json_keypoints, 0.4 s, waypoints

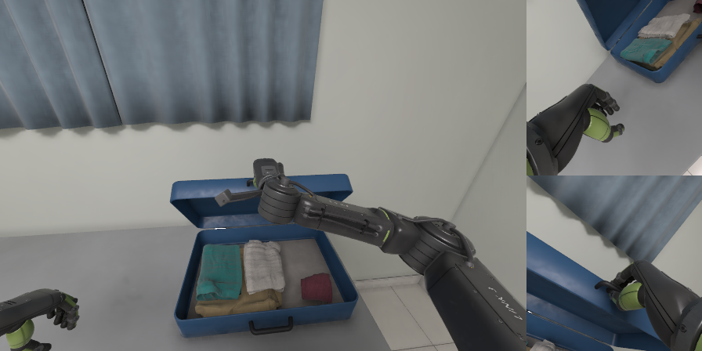R 604 -70 1188, 68 -1 -73, 73 -3 68, 0, tips 15 47 121, 22 51 125, 5 48 123, -12 44 120, -28 55 109. L 377 377 989, -1 0 -100, -94 33 1, 26, tips 15 -26 125, 21 -67 126, 4 -67 126, -13 -67 121, -28 -69 109. Base. Head -8 26. Camera 111 -11 1454, 89 -13 -44, -14 -99 0
{"right": {"points": [522.6, -68.8, 1276.0, 596.8, -69.6, 1181.2, 611.4, -70.3, 1194.8], "thumb": [14.6, 46.8, 121.2], "index": [22.0, 50.7, 125.0], "middle": [4.9, 48.3, 122.7], "ring": [-12.0, 44.1, 120.3], "little": [-27.6, 55.3, 109.3]}, "left": {"points": [377.7, 377.0, 1109.5, 355.2, 384.8, 989.6, 398.6, 369.4, 989.3], "thumb": [14.5, -26.0, 124.7], "index": [21.3, -67.1, 125.8], "middle": [4.1, -67.0, 125.6], "ring": [-13.0, -67.3, 121.4], "little": [-27.7, -69.4, 109.0]}, "base": [0.0, 0.0, 0.000], "head": [-0.139, 0.455]}

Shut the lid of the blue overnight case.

{"right": {"points": [553.1, -67.6, 1276.3, 626.2, -69.0, 1180.6, 641.0, -69.7, 1194.0], "thumb": [19.4, 71.7, 106.9], "index": [18.9, 33.6, 116.4], "middle": [5.0, 43.4, 120.1], "ring": [-11.6, 42.6, 119.5], "little": [-27.7, 52.5, 108.4]}, "left": {"points": [378.8, 377.9, 1109.4, 356.2, 385.6, 989.6, 399.7, 370.2, 989.3], "thumb": [14.7, -25.9, 124.7], "index": [21.3, -66.6, 125.8], "middle": [4.1, -66.6, 125.5], "ring": [-13.0, -66.8, 121.3], "little": [-27.7, -69.0, 109.0]}, "base": [-26.4, -0.1, 0.000]}
